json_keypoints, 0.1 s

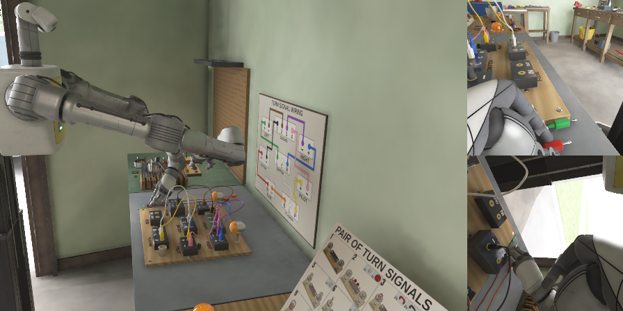R 641 24 215, 12 69 -71, -99 17 0, 21, tips 14 25 134, 16 77 135, 7 47 80, -11 44 72. L 444 160 16, -58 0 -82, 0 100 0, 2, tips 16 -36 134, 17 -61 136, 6 -47 80, -11 -43 72. Base. Camera 347 -1417 680, 28 92 -27, 96 -28 3
{"right": {"points": [626.9, -59.6, 300.1, 661.4, 20.2, 214.8, 620.9, 27.2, 214.9], "thumb": [14.3, 24.6, 133.9], "index": [16.2, 76.9, 135.4], "middle": [6.6, 46.9, 80.0], "ring": [-10.6, 43.8, 71.6]}, "left": {"points": [513.2, 160.2, 113.9, 443.8, 171.1, 16.1, 443.8, 149.6, 16.0], "thumb": [16.2, -36.3, 134.4], "index": [17.2, -61.4, 135.6], "middle": [6.4, -46.8, 80.3], "ring": [-10.8, -43.3, 71.5]}, "base": [0.0, 0.0, 0.000]}

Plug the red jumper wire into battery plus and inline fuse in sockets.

{"right": {"points": [627.1, -59.4, 299.9, 661.6, 20.4, 214.7, 621.1, 27.4, 214.8], "thumb": [14.0, 24.8, 133.9], "index": [16.0, 77.4, 135.6], "middle": [6.7, 46.7, 80.1], "ring": [-10.6, 43.8, 71.7]}, "left": {"points": [513.7, 160.3, 116.8, 444.2, 170.3, 19.0, 444.2, 150.3, 19.0], "thumb": [18.2, -57.3, 126.4], "index": [20.2, -42.4, 127.6], "middle": [6.4, -46.7, 76.3], "ring": [-10.8, -43.3, 68.7]}}
